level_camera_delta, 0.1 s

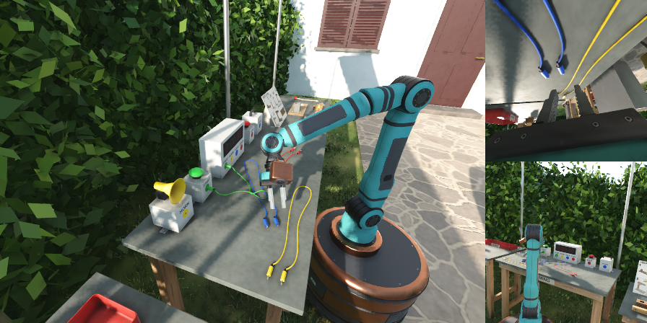R 135 545 608, 9 75 -66, 99 0 13, 32. Camera 618, 1 51 86, 100 -1 0

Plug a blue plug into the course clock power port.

R497524499485496498500
